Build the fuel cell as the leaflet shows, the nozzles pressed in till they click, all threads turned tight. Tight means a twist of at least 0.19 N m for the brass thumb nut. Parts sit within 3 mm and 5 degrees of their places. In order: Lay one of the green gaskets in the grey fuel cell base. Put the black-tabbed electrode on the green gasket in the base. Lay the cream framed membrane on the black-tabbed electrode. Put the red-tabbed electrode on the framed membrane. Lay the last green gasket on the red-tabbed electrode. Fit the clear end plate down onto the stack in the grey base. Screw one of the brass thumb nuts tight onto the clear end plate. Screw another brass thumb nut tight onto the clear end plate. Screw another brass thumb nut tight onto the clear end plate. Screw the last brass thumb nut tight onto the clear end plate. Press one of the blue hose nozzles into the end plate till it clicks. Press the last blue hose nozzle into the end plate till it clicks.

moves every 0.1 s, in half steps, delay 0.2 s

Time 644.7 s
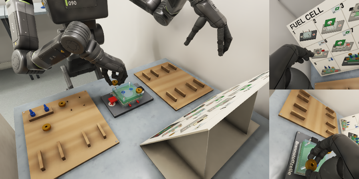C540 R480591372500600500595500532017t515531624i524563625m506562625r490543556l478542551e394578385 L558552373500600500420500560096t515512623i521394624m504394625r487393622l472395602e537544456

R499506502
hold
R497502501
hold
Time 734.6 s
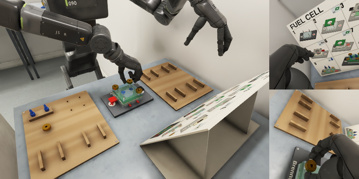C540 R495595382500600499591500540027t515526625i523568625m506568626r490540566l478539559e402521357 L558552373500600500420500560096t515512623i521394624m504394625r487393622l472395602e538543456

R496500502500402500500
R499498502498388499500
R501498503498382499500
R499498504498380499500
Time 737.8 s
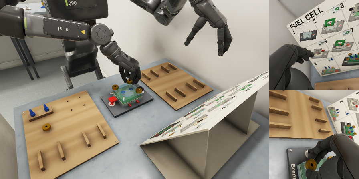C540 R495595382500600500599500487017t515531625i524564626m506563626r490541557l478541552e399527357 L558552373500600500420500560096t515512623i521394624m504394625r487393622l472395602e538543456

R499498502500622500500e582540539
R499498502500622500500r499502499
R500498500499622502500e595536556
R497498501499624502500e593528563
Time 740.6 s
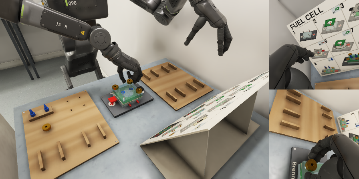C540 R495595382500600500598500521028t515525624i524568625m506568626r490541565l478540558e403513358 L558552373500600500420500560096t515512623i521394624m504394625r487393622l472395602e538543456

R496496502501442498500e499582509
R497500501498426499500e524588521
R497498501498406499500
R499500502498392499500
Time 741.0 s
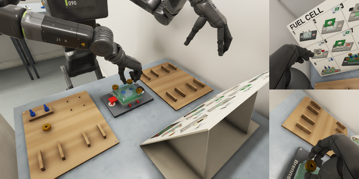C540 R495595382501600500584499555028t515525624i524568625m506568626r490540566l479540559e402527358 L558552373500600500420500560096t515512623i521394624m504394625r487393622l472395602e538543456

R499498502498382499500
R499500504497378501500
R498498503497380501500
R498496503497412501500
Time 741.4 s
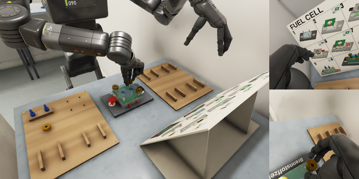C540 R495595382501600500528499596028t515525624i524568625m506568626r490540566l479540559e416536365 L558552373500600500420500560096t515512623i521394624m504394625r487393622l472395602e538543456

R497496501497456501500
R495496497497488501500
hold
hold
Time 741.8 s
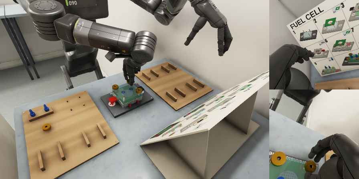C540 R495595382501600501468499595028t515525624i524568625m506568626r490540566l479540559e433534376 L559552373500600500420500560096t515512623i521394624m504394625r487393622l472395602e538543456

hold
hold
R501498503
hold
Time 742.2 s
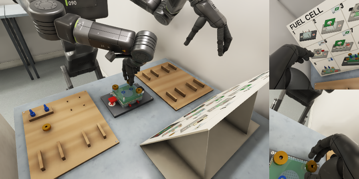C540 R495595382501600500468500595028t515525624i524568625m506568626r490540566l479540559e433534376 L558552373500600500420500560096t515512623i521394624m504394625r487393622l472395602e538543456

hold
hold
R497498501500502500500t500504500i499496500m500495499
R497498501500504500500t500505500i499495500m500494499
R496498502500510500500i500495500e491496492
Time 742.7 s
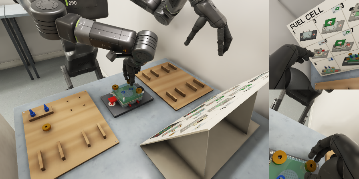C540 R495595382501600500468500595028t515525624i524568625m506568626r490540566l479540559e434534377 L559552373500600500420500560096t515512623i521394624m504394625r487393622l472395602e538543456

R496498502500524500500t500499500i500495500m500496500e479498481
R496498499500558500500i500501500m500496501
R496498499501594498500t500501500i500499500m500501500
R494498498501616498500t501509499i499496499m500499499r500500499e382514435
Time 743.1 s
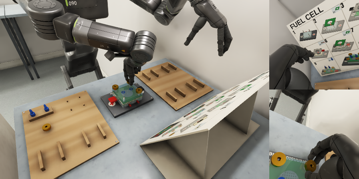C540 R496595382500600500476500597021t515527625i524563626m506563625r490540566l479540559e432534375 L559552373500600500420500560096t515512623i521394624m504394625r487393622l472395602e538543456

R496496499501620498500t502515497i499492498m500495497r500500497l500500498
R497496501503610499500t502518495i498490497m500492497e405486458
R499496502503598499500t502515495m500491496r500500497l501500497e427470468
R499496502501590498500t503516495i498489497m500490496r500500497l501501498
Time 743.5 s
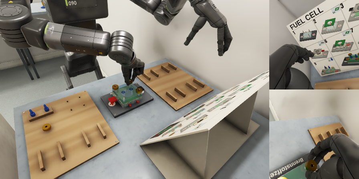C540 R495595382500600499546501589018t514530624i524563626m506563625r490540565l478540558e411536363 L558551373500600500420500560096t515512623i521394624m504394625r487393622l472395602e538543456

R499496502501578498500l501501498
R497496501501570498500r500500497l500501498e486448488
R497496501500566500500l500500498
R496496502500568500500r500501497l500500498
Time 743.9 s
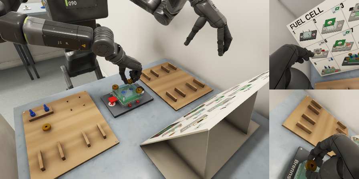C540 R495595382500600500589500546017t514530624i524562626m506562625r490540561l479540555e400529358 L558552373500600500420500560096t515512623i521394624m504394625r487393622l472395602e538543456

R498498503502570501500
R497498501503572499500i498489496r500501498l500501498
R497498501500578500500
R497498501500596500500e535542516
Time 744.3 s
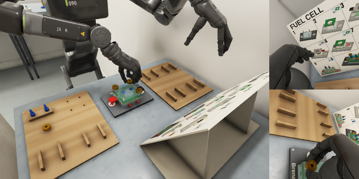C540 R495595382500600500600500495017t514530624i524562626m506562625r490541558l478541553e400525357 L559552373500600500420500560096t515512623i521394624m504394625r487393622l472395602e538543456

R499498502500612500500r500501499
R497498501500622500500e579540536
R497496501502624501500
R497496501501624503500t503517495r500502499
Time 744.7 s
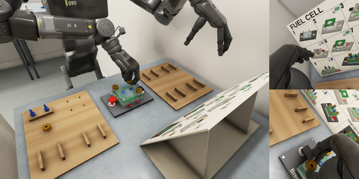C540 R495595382501600501575499434017t515530624i524562626m506562625r490541557l478542551e409534362 L558551373500600500420500560096t515512623i521394624m504394625r487393622l472395602e538543456

R497498501501624503500e593534563
R496498502501624503500e594502561
R496498502501608503500e579484551
R496496502501566503500
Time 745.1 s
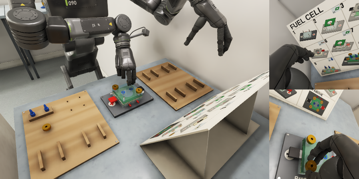C540 R495595382502600500511500401017t514529624i524561625m506561625r490543556l478542551e422539370 L558552373500600500420500560096t515512623i521394624m504394625r487393622l472395602e538543456

hold
hold
hold
hold
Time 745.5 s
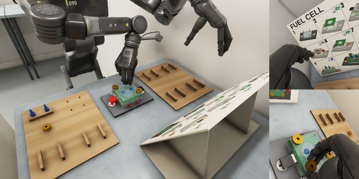C540 R495595382501600499462500407017t514529624i524561625m506561625r490543556l478542551e432538376 L559552373500600500420500560096t515512623i521394624m504394625r487393622l472395602e538543456

hold
hold
R496496502
hold
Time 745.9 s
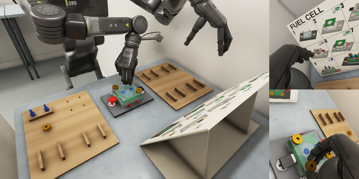C540 R495595382501600500462500407017t515529624i524561625m506561625r490543556l478542551e432538376 L559552373500600500420500560096t515512623i521394624m504394625r487393622l472395602e538543456

R496496502500502500500
hold
hold
R496496502500490500500t501512497i499494498m500495498
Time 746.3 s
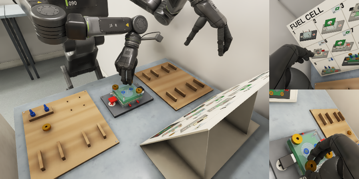C540 R495595382501600500462500408017t515529624i524561626m506561625r490543556l478542551e432538376 L559552373500600500420500560096t515512623i521394624m504394625r487393622l472395602e538543456

R496496502500474500500t500503500i500498500m500499500
R497496501500438500500t500499500i500501500m500501500e469474467
R497496501498404499500t499498500m500501500
R497496501498384499500t499498499i499501499m500502499
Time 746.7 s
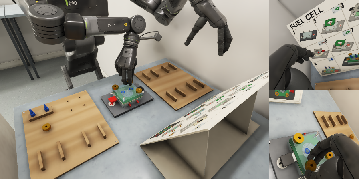C540 R495595382500600500473500404019t516529625i525563626m506562626r490543556l478542551e431537375 L559552373500600500420500560096t515512623i521394624m504394625r487393622l472395602e538543456

R496498502500380500500t499498500i500502500m500502500e417462444
R497498501500380500500t500496500i500504500m500504500
R497498501501378498500t500498500m500503500e414460456
R497498501499382497500
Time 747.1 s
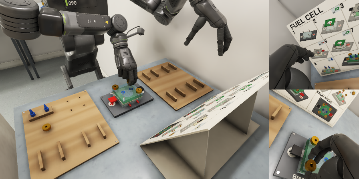C540 R495595382500600500549500413024t515526624i524565626m506565625r490543556l478542551e418530365 L558551373500600500420500560096t515512623i521394624m504394625r487393622l472395602e538543456

R497496501499386497500m500501500r500498504l500499501e444452476
R497496501501408498500t500501500l501498505
R498496499501432498500r500498507l501498505e497450498
R500498500500446500500
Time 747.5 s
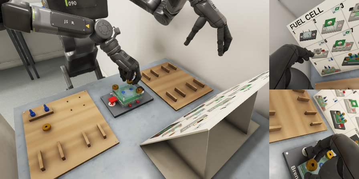C540 R495595382500600500597500476028t515525624i524568626m506568625r490542558l478541552e403522358 L558552373500600500420500560096t515512623i521394624m504394625r487393622l472395602e538543456

R500498500500448500500r500499503l500500502
R500498500500448500500r500500502l500500502
R499496497499448497500r500500502
R498496499499448497500l500500502e486558495
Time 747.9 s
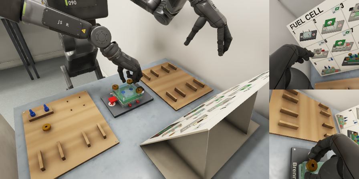C540 R495595382500600500599500515028t515525624i524568626m506568625r490540563l479539557e404512358 L558552373500600500420500560096t515512623i521394624m504394625r487393622l472395602e538543456

R497498501500448500500r500500501e487582498
R496498502500448500500r500500501e495584504
R499496502498434499500e512588515
R497500501498412499500e540582527
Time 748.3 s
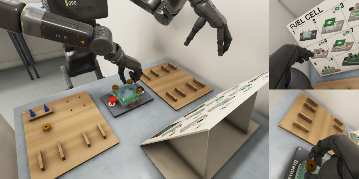C540 R495595382500600500588500548028t515525624i524568626m506568625r490541565l478539559e402520358 L558552373500600500420500560096t515512623i521394624m504394625r487393622l472395602e538543456

R498500503498394499500
R498500503498384499500
R499498502498380499500
R499498502497376501500
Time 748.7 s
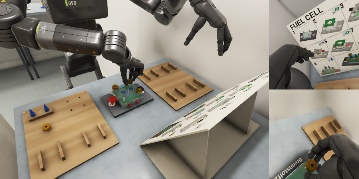C540 R495595382501600500544500590028t515525624i524568626m506568625r490541566l478539559e409535362 L558551373500600500420500560096t515512623i521394624m504394625r487393622l472395602e538543456

R498496503499398502500e609478571
R496496502499442502500
hold
hold
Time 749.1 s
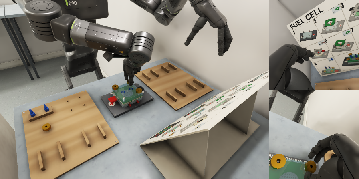C540 R495595382501600501472499596028t515525624i524568626m506568625r490541566l478539559e431534374 L559552373500600500420500560096t515512623i521394624m504394625r487393622l472395602e538543456

hold
hold
hold
R499498502
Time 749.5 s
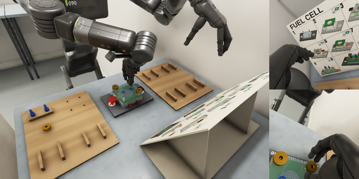C540 R495595382500600501468499595028t515525624i524568626m506568625r490541566l478539559e433533376 L558552373500600500420500560096t515512623i521394624m504394625r487393622l472395602e538543456

R500498500
hold
R497498501
hold
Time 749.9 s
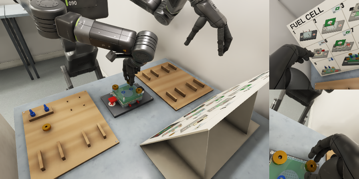C540 R495595382500600500468500595028t515525624i524568626m506568625r490541566l478539559e434533376 L559552373500600500420500560096t515512623i521394624m504394625r487393622l472395602e538543456

hold
R497498501498502499500t500505500i499494500m500495500
R497498501498504499500
R496498502500510500500t500505500i500493500m500495500
R496498502500524500500t500500499i500498499m500495500
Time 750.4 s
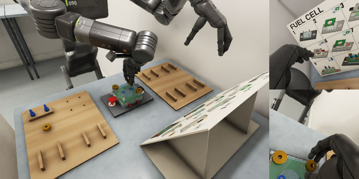C540 R495595382501600500469500595023t515528625i524565626m506565625r490541566l478539559e434533376 L559552373500600500420500560096t515512623i521394624m504394625r487393622l472395602e538543456

R497498501500560500500m500495500
R496498499501594498500t501507499i499495499m500498499e406514439
R495498497501616498500t502514497i499492498m500496497r500500498l501500498
R494496498503620499500t502520495i499490497m499493496r500500497e385502445
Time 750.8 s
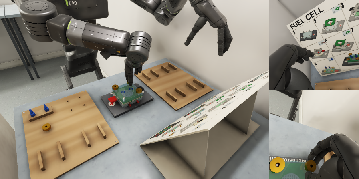C540 R496595382500600499496501600021t514527624i524563625m507562626r490541566l478539559e428534372 L559552373499600500420500560096t515512623i521394624m504394625r487393622l472395602e538543456

R497496501503610499500i498489497m499491496l501500497e405486458
R497496501501598498500t504517495r500500497e429466466
R499496502501588498500r500500497l500500498
R499498502501578498500l500500498
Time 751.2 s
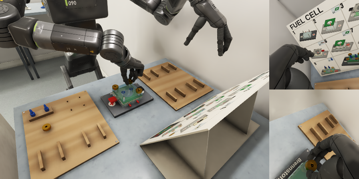C540 R495596382500600500567500574017t513531624i524562626m506563625r491540563l479539557e407534361 L558552373500600500420500560096t515512623i521394624m504394625r487393622l472395602e538543456

R499498502501568498500r499500497l500501498e490450491
R497498501500562500500
R496498502500562500500r500501497l500501498
R496498502502566501500
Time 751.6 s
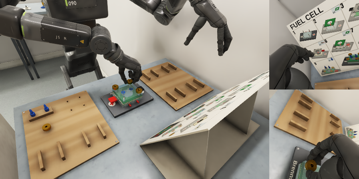C540 R495595382500600500595500531017t514530624i524562626m506562625r490540559l479540554e400526357 L558551373500600500420500560096t515512623i521394624m504394625r487393622l472395602e538543456

R496498502503568499500
R497498501500572500500t505517495i498489496r500501498l500501498e513530506
R497498501500590500500
R499498502500608500500e555540522
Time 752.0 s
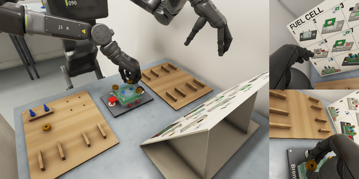C540 R495596382500600501599500487017t514531624i524562626m506562625r490541557l478541552e400524357 L559552373500600500420500560096t515512623i521394624m504394625r487393622l472395602e538543456

R499498502500620500500
R499498502500622500500
R499498502502624501500e592540553
R497498501501624503500
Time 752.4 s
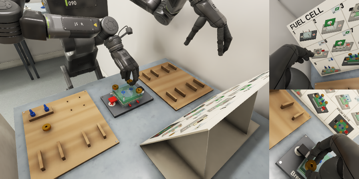C540 R495595382501600500565500424017t515530624i524561626m506562625r490542556l478542551e408531361 L558551373500600500420500560096t515512623i521394624m504394625r487393622l472395602e538543456

R497498501501622503500e590524563
R497498501501618503500e581512562
R496498502501582503500
R496498502501538503500
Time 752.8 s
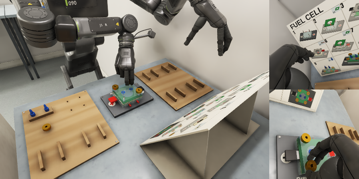C540 R495595382502600500487500401017t515530624i524561626m506561625r490542556l478542551e425539372 L558552373500600500420500560096t515512623i521394624m504394625r487393622l472395602e538543456

hold
hold
hold
hold
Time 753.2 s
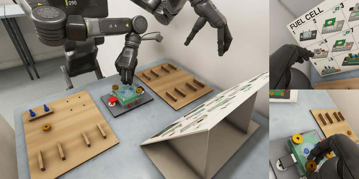C540 R495595382501600500462500407017t515530624i524561626m506561625r490542556l478542551e432540377 L558552373500600500420500560096t515512623i521394624m504394625r487393622l472395602e538543456

hold
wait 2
R497498501500490500500t502510497i499494498m500496498
R497498501500476500500t500501500i500499500m500499500e488486485
R497496501498440499500t500499500i500501500m500501500e472456462
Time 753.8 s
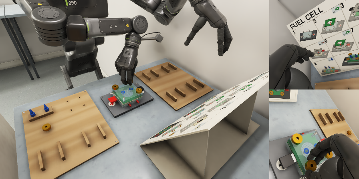C540 R495595382500600500462500407017t515530624i524561626m506561625r490542556l478542551e432540377 L559552373500600500420500560096t515512623i521394624m504394625r487393622l472395602e538543456

R497498501501404498500t500499500i500501500m500502500
R497498501500384500500t500498500i500502500m500502500
R497498501500380500500t500498500i500502500m500503500
R496496502498378499500t500496500i499506500m500504500r500499502l500499501e411466450
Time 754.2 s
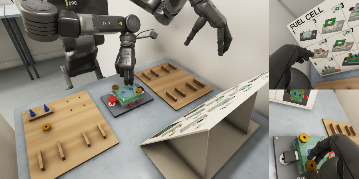C540 R495595382501600500499500400020t515528625i525563626m506563625r490542556l478542551e426533371 L559552373500600500420500560096t515512623i521394624m504394625r487393622l472395602e538543456

R497496501499378497500t500498500i499504500r500499506l501498505
R497496501499382497500r500499505l500499504e420462465
R497498501500386500500t500501500m501501500l501498504
R497496501501406498500r500500502l500499504e470450487
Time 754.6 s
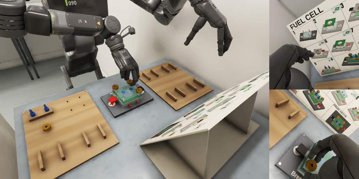C540 R495595382500600500574500433028t515525625i524568626m506567625r491541558l478540552e410527361 L558551373500600500420500560096t515512623i521394624m504394625r487393622l472395602e538543456

R498496499501428498500l500499504
R500496500501442498500r500500502
R500498500501444498500r500500502
R501498498499446497500
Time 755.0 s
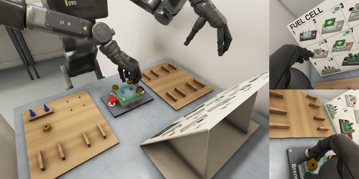C540 R495596382500600500600500493028t515525625i524568626m507568625r491541562l478539558e402518357 L558552373500600500420500560096t515512623i521394624m504394625r487393622l472395602e538543456

R501498498498446499500r499500502e500528500
R500496500498446499500e487564498
R496498502500446500500r500500502e489580502
R496498502500444500500e501582510
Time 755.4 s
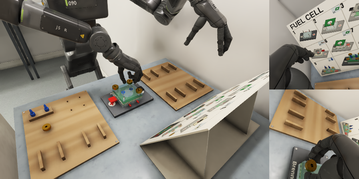C540 R495595382500600500595500530028t515525625i524568626m507568625r490541564l478539559e403515358 L558552373500600500420500560096t515512623i521394624m504394625r487393622l472395602e538543456

R497498501498426499500e524586521
R497498501498408499500
R499500502500392500500
R499498502498384499500
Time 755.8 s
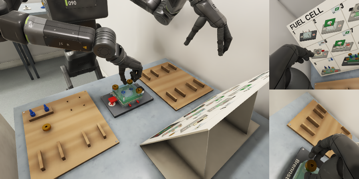C540 R495595382500600500575500566028t515525625i524568626m507568625r490541566l478539559e403532359 L558551373500600500420500560096t515512623i521394624m504394625r487393622l472395602e538543456

R499498504498378499500
R498498503498380499500
R498496503497410501500
R496496499497456501500
